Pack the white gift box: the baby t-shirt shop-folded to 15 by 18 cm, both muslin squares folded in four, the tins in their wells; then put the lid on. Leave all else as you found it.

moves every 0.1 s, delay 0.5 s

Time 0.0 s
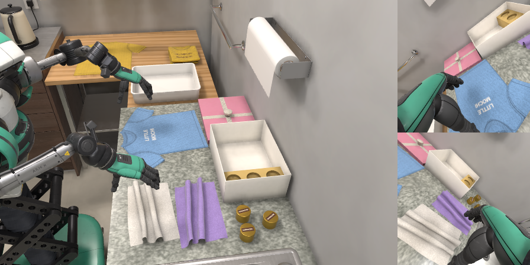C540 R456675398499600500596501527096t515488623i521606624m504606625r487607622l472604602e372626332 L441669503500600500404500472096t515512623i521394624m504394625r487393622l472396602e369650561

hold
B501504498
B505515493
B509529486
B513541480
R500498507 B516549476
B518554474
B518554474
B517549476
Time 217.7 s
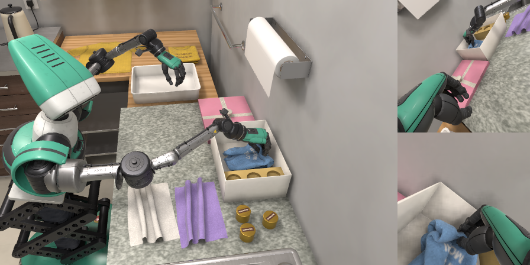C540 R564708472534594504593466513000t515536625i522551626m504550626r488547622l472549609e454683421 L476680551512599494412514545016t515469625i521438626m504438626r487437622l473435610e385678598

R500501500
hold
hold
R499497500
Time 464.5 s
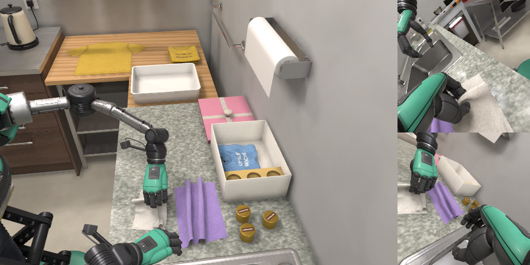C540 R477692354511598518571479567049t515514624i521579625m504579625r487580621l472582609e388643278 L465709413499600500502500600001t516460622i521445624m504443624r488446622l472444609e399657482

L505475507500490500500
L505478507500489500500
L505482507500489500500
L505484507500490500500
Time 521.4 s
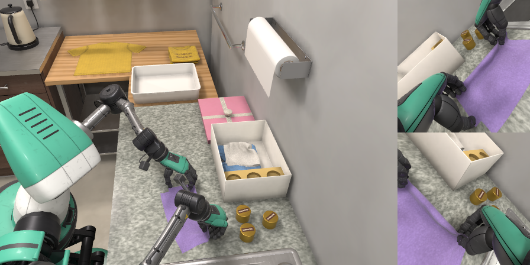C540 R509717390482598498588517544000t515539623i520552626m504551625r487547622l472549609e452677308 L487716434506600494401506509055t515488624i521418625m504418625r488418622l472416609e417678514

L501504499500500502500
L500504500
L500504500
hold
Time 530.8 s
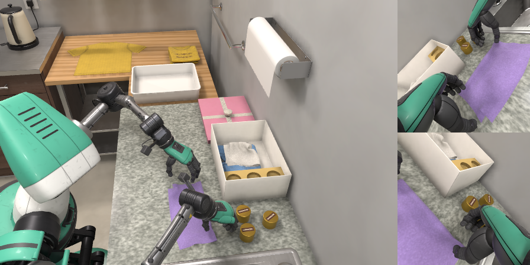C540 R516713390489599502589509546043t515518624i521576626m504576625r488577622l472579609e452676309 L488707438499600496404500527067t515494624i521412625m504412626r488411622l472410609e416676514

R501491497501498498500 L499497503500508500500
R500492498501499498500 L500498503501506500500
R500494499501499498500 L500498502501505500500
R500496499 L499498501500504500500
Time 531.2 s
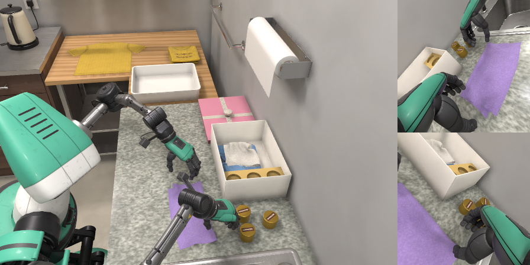C540 R517710390493600504588505547043t515518624i521576626m504576625r488577622l472579609e451676308 L488705440498600496409500541067t515494624i521412625m504412626r488411622l472410609e414677516

R500497499501500499500
hold
hold
hold
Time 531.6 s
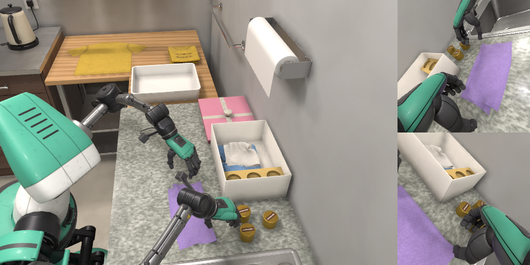C540 R518706389496600505587501549043t515518624i521576626m504576625r488577622l472579609e450676307 L488704441498600497414500551067t515494624i521412625m504412626r488411622l472410609e414679516

R499497497500499499500 L500499499500502500500
R498494493501498499500 L501499498500504500500
R497489488502497498500 L502499495500506500500
R496487484502496496500 L502499492500508500500
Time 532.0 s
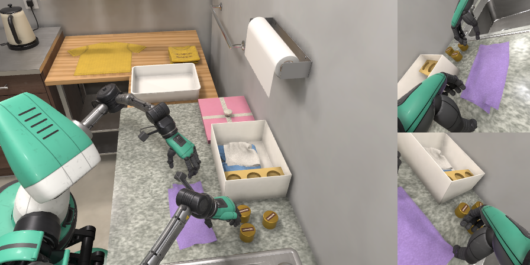C540 R518705389497600506587500549043t515518624i521576626m504576625r488577622l472579609e450676306 L488703442498600497415500553067t515494624i521412625m504412626r488411622l472410609e414679516

R494486480502495496500 L503499490500510500500
R494486477502495496500 L503499488500511500500e510498494
R494488476502495496500 L504500485500512500500e512497492
R494489476502495497500e484504483 L505501483500513499500
R494490476501495497500 L506502482500513500500
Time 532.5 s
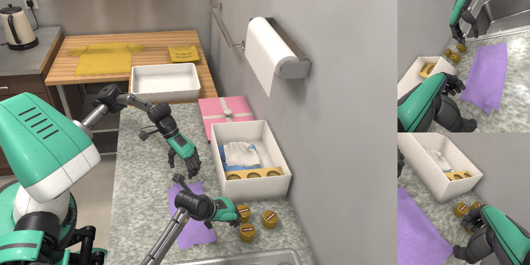C540 R517703386499600508586497552043t515518624i521576626m504576625r488577622l472579609e448676303 L488703441498600497418500558067t515494624i521412625m504412626r488411622l472410609e415679516

R495490477501496497500 L506502481500513500500
R495492478502497497500 L506504481499514500500
R495494479502497497500 L506504480499514500500
R495494480501497498500 L506505478500513500500
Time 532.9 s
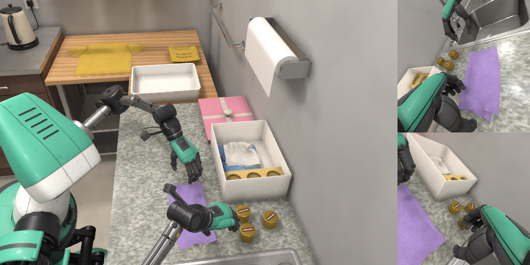C540 R515697377505599511581490558043t515518624i521576626m504576625r488577622l472579609e442679295 L490703435497600498429499570067t515494624i521412625m504412626r488411622l472410609e419679513

R496494480501497498500 L506505477500513499500
R496495481502497498500 L506507477500514500500
R495496483502498499500 L506508478500513500500e516503480
R495498485501498499500 L506513480500512500500e514505482
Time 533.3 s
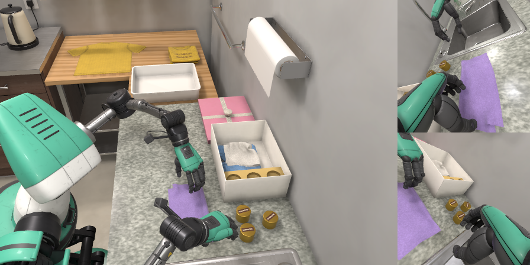C540 R513693367509599514577485562043t515518624i521576626m504576625r488577622l472579609e436681289 L493704427497600498445500584067t515494624i521412625m504412626r488411622l472410609e427680507

R495499488500497500500 L505517482500511500500e512507484
R497500491 L503520489500507500500
R499498495 L501519495500504499500
R499499498 L500516499
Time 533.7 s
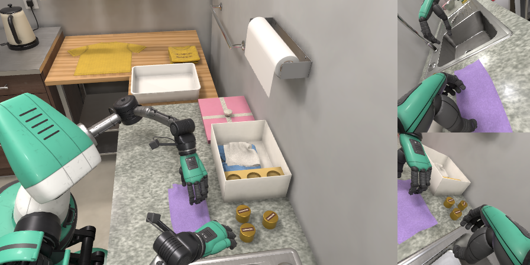C540 R511691359512598517573480565043t515518624i521576626m504576625r488577622l472579609e430684285 L495707417497600499464499593067t515494624i521412625m504412626r488411622l472410609e435682499

L500510500499500500500
R500500499 L500505500
hold
Lm499499500
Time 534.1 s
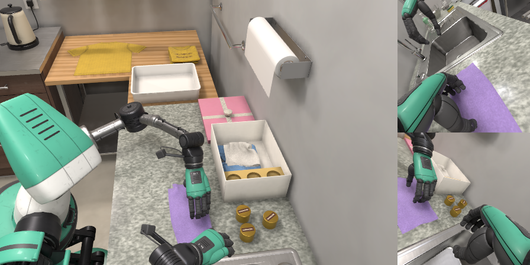C540 R509691353512598518571479568043t515518624i521576626m504576625r488577622l472579609e427686283 L498714410496600500479499598067t515494624i521412625m504412626r488411622l472410609e440684492

hold
hold
hold
Lt500494500i500506500m500505501r500505500l500506500
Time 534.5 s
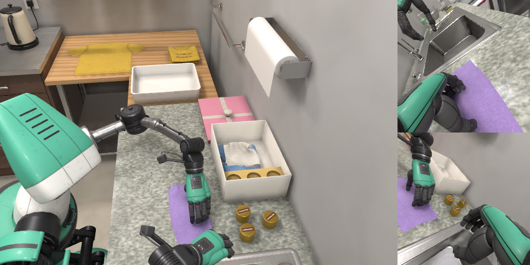C540 R509690352511598518571479568043t515518624i521576626m504576625r488577622l472579609e427686282 L498718409497600499480500598067t515494624i521412625m504413625r488411622l472410609e440687492

L500502501t500488500i500511500m500511501r500510500l500512500
Lt500488500i500512500m500512501r500511500l500512500
Lt500489500i500512500m500512500r500512500l500511500
Lt500491500i500505500m500505500r500505500l500505500
Lt500498500i500505500m500505500r500506500l500504500
Lt500497500m500504500
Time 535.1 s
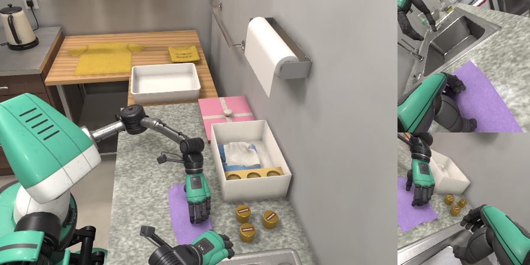C540 R509690352511598518571479567043t515518624i521576626m504576625r488577622l472579609e427686282 L498718409497600499480501598062t515492624i521415625m504414625r488414622l473414609e440687493

Lt500499500i500501500m500501500r500506500l500504500
Lt500494499i500503499m500501500r500506500l500505500
Lt501489498i500506499m500502500
Lm500502500
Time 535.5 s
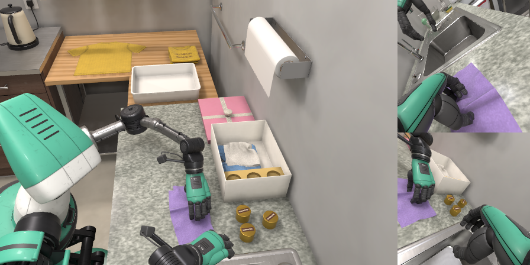C540 R509690352511598518571479567043t515518624i521576626m504576625r488577622l472579609e427686282 L498718410497600499480500598037t515479624i521428625m504427625r488426622l472426609e440687493

Lt501493499m500502500r500502500l500502500
Li500502500m500502500r500503500l500503500
Lt499500500
Lt499502501m500501501r500503500l500503500
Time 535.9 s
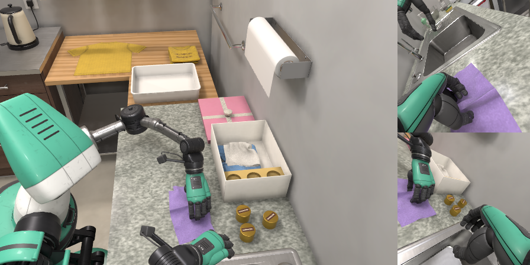C540 R509690352511598518571479568043t515518624i521576626m504576625r488577622l472579609e427686282 L498719410497600499480500598032t515477624i521431625m504429625r488433622l472431609e440687492

hold
L500502501500500500500t500502501
Li500500501m500501501r500501500l500501500
L499502501l500501500
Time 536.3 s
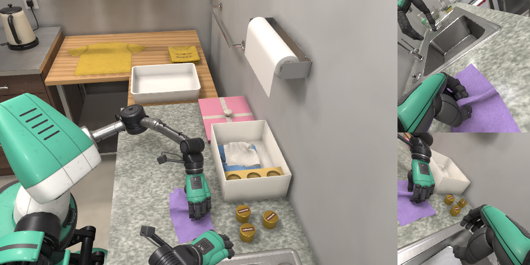C540 R509690352511598518571479567043t515518624i521576626m504576625r488577622l472579609e427686282 L498719409497600499480500598019t516468623i521436624m504432624r488436622l472434609e440687492

Lt500497499i500503500m500502500r500502500
Lt500493498i500505499m500503500l500502500
hold
Lt500495499m500502500r500501500
Lt500497499i500502499m500501500r500502500l501501500
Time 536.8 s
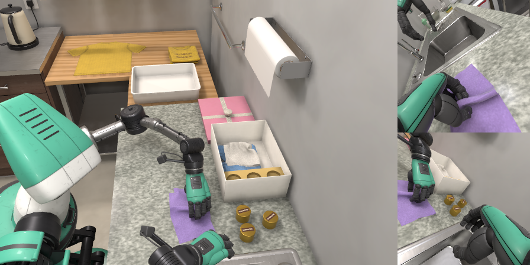C540 R509690352511598518571479567043t515518624i521576626m504576625r488577622l472579609e427686282 L498719409497600499480501598020t515470624i521436625m504434625r488438622l472436609e440687493

Lt500498500m500501500l501502500
Lt500498500
Ll500501500
hold
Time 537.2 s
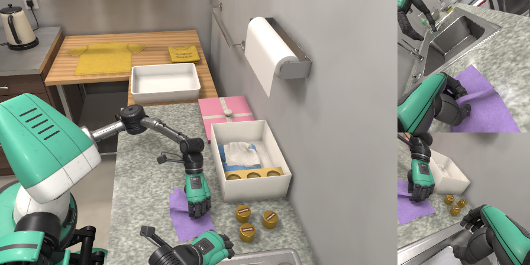C540 R509691352511598518571479567043t515518624i521576626m504576625r488577622l472579609e427686282 L498719409497600499480501598010t516464622i521441624m504437624r488440622l472438609e440688493

Lt500499500i500501501m500501501r500501500l500501500
hold
Lt500498500i500502500
Li500502499m500501500r500502500l500501500
Lt500497499m500502500l500502500
Li500502500
hold
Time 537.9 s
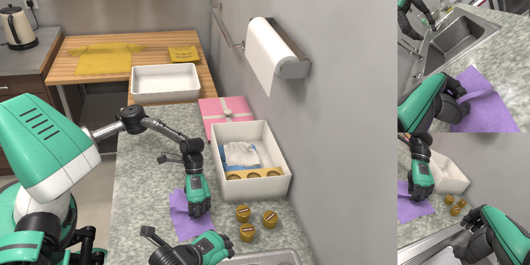C540 R509690352511598518571479567043t515518624i521576626m504576625r488577622l472579609e427686282 L498719410497600499480501598006t516461622i521442624m504439624r488442622l473440609e440688493

hold
Lr500501500
Li500502499
Ll500501500
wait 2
L500498500t500497500
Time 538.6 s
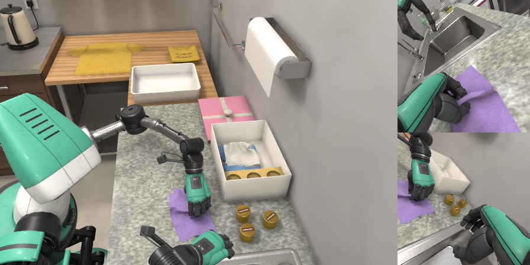C540 R509690352511598518571479567043t515518624i521576626m504576625r488577622l472579609e427686282 L498719410497600499480501598003t516461622i521444624m504441624r488445622l473443609e440688493

L500495500
L500489500m500501500
L499483500501500499500t500497499i500502500r500501500
L499478500i500503500m500502500l500501500e499487497
L500476500
L500475500500499499500t500496499r500501500
L499474501500499498500i500503499l500501500
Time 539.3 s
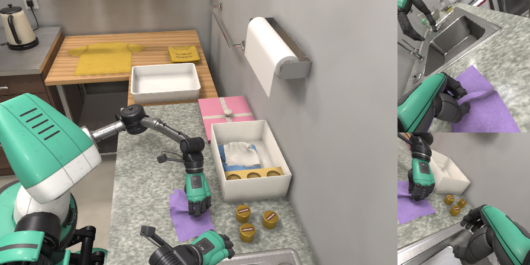C540 R509691352511598518571480567043t515518624i521576626m504576625r488577622l472579609e427686282 L498717410497600499480500598002t515460622i521445624m504441624r488445622l473444609e440687492

L499473501m500502500r500501500
L499473502501498499500t501495499i500504499r500501499
L500474505501495500500e496485498
L501474508500492500500r500501500l500501500e494484501
